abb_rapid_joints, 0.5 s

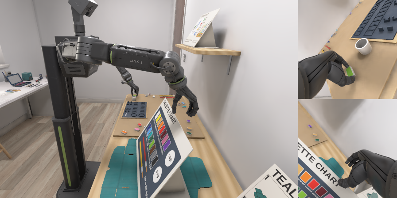R joints 103 56 -115 50 118 -58 -25, 609 -490 291, -16 1 -99, 97 21 -15, 47, tips 13 9 104, 18 69 105, 3 69 105, -11 69 102, -23 71 91. L joints -8 86 -44 105 28 -5 43, 349 406 29, 1 0 -100, -93 37 -1, 15, tips 13 -20 104, 13 -57 105, 5 -37 59, -8 -33 53, -18 -33 48. Torso joints 865. Base. Camera 478 -1075 563, 0 93 -36, 100 1 3
T_ROB_R: MoveAbsJ [102.8,56.3,-115.3,49.8,118.4,-58.1,-24.7], vmax, fine, tool0;
T_ROB_R: g_MoveTo 46.6;
T_ROB_R: Set_thumb [12.6,9.4,104.5];
T_ROB_R: Set_index [17.7,68.7,105.2];
T_ROB_R: Set_middle [3.4,68.5,105.2];
T_ROB_R: Set_ring [-10.5,68.8,102.1];
T_ROB_R: Set_little [-23.0,70.8,91.5];
T_ROB_L: MoveAbsJ [-8.4,86.0,-44.2,104.9,27.7,-5.4,42.6], vmax, fine, tool0;
T_ROB_L: g_MoveTo 14.7;
T_ROB_L: Set_thumb [12.8,-19.7,104.3];
T_ROB_L: Set_index [13.2,-57.3,105.2];
T_ROB_L: Set_middle [5.3,-36.7,59.0];
T_ROB_L: Set_ring [-8.3,-33.5,52.9];
T_ROB_L: Set_little [-17.5,-33.2,47.9];
Set_torso [865.4];
Set_base [0.0,0.0,0.0];

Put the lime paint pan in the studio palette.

T_ROB_R: MoveAbsJ [102.8,56.3,-115.3,49.9,118.3,-58.1,-24.6], vmax, fine, tool0;
T_ROB_R: g_MoveTo 46.5;
T_ROB_R: Set_thumb [12.5,9.7,104.5];
T_ROB_R: Set_index [17.6,68.8,105.1];
T_ROB_R: Set_middle [3.5,68.7,105.2];
T_ROB_R: Set_ring [-10.5,69.4,101.7];
T_ROB_R: Set_little [-22.7,70.3,91.4];
T_ROB_L: MoveAbsJ [-9.4,81.6,-35.4,127.2,15.7,-36.2,61.4], vmax, fine, tool0;
T_ROB_L: g_MoveTo 0.5;
T_ROB_L: Set_thumb [13.7,-32.7,101.4];
T_ROB_L: Set_index [14.4,-44.6,102.1];
T_ROB_L: Set_middle [5.3,-36.7,54.7];
T_ROB_L: Set_ring [-8.3,-33.4,50.0];
T_ROB_L: Set_little [-17.5,-33.3,44.5];
